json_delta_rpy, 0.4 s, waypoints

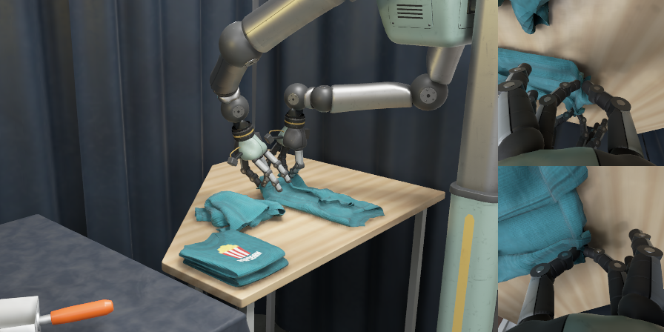R 506 -76 803, 10 -2 -99, 96 -25 10, 1, tips 0 -10 143, 23 78 145, 0 9 146, -23 80 144. L 510 51 804, -14 -33 -94, 99 2 -15, 0, tips 0 10 144, 23 -80 144, 0 -7 147, -23 -79 144. Base. Camera -560 1345 1353, 63 -73 -29, -76 -66 1

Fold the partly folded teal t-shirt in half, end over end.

{"right": {"position": {"x": -0.1, "y": 0.0, "z": -0.1}, "grip": 0.00, "thumb": {"thumb_x": 0.0, "thumb_y": 23.6, "thumb_z": -12.9}, "index": {"index_x": 0.0, "index_y": -0.4, "index_z": 0.2}, "middle": {"middle_x": 0.0, "middle_y": -38.2, "middle_z": -26.7}, "ring": {"ring_x": 0.0, "ring_y": -2.6, "ring_z": 0.9}}, "left": {"position": {"x": -0.8, "y": -1.3, "z": -0.9}, "rotation": {"roll": 0.0, "pitch": 0.0, "yaw": -0.1}, "thumb": {"thumb_x": 0.0, "thumb_y": -26.1, "thumb_z": -14.8}, "index": {"index_x": 0.0, "index_y": 0.9, "index_z": 0.5}, "middle": {"middle_x": 0.0, "middle_y": 40.1, "middle_z": -29.9}, "ring": {"ring_x": 0.0, "ring_y": 0.8, "ring_z": 0.6}}, "base": {"forward": 0.0, "left": -0.1, "turn_left": 0.0}}
